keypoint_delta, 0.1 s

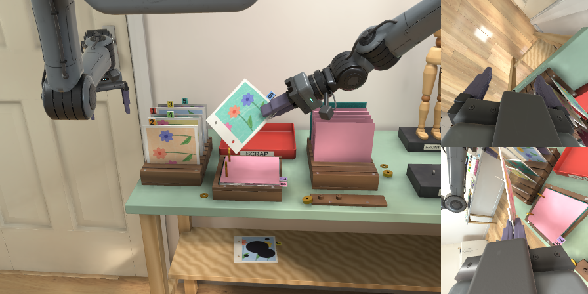R 99 378 994, -86 49 15, 49 69 54, 6. L -351 452 1235, 0 100 0, 92 0 39, 94. Base. Camera 599, -2 43 90, 100 4 0

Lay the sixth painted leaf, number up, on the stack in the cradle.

R506540479497472533490470520 L500500500499500500499500500
